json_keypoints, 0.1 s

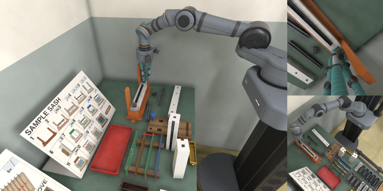R 624 -296 868, 0 0 -100, 100 -7 0, 20. Base. Camera 478 600 1468, 14 -76 -64, -99 -15 -3
{"arm": {"points": [623.6, -296.5, 988.0, 604.2, -295.0, 867.9, 643.7, -297.8, 868.1]}, "base": [0.0, 0.0, 0.000]}

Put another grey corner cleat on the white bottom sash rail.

{"arm": {"points": [623.5, -296.4, 984.5, 605.5, -295.1, 864.4, 642.2, -297.7, 864.5]}, "base": [0.0, 0.1, 0.000]}
